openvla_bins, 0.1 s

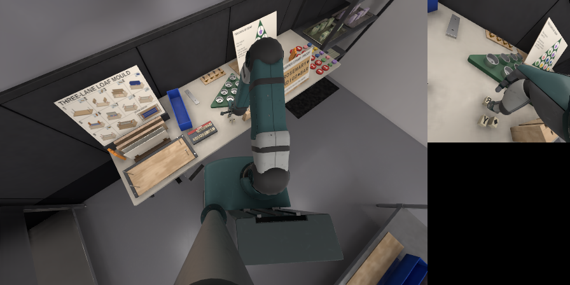R 107 -207 989, -6 37 93, 0 -93 37, 16, tips 15 25 125, 16 69 125, 7 44 74. Base. Head -3 68. Camera 893, 0 -37 -93

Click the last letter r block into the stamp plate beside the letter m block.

128 129 131 128 128 128 41 128 128 128 128 128 128 128 128 128 128 128 128 128 128
